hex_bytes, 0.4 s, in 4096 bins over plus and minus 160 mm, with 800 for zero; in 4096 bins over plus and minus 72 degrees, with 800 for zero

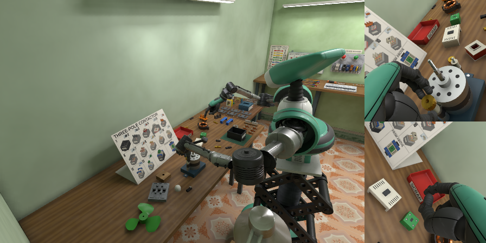R 198 579 1239, 0 100 1, -99 0 12, 0, tips 33 78 94, 29 110 121, 5 40 64, -10 37 58, -22 37 55. L 5 661 886, 12 98 15, 21 12 -97, 26, tips 15 -26 124, 24 -67 125, 7 -68 125, -10 -40 65, -21 -39 59. Base. Camera 1578, -2 44 90, 100 4 0

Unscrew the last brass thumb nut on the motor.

800800800800800800FFF8008008008008008008008008008008008008008008007FE7F87FF8007FACE3BAD800800800800800800800800800800800800800800800800800800
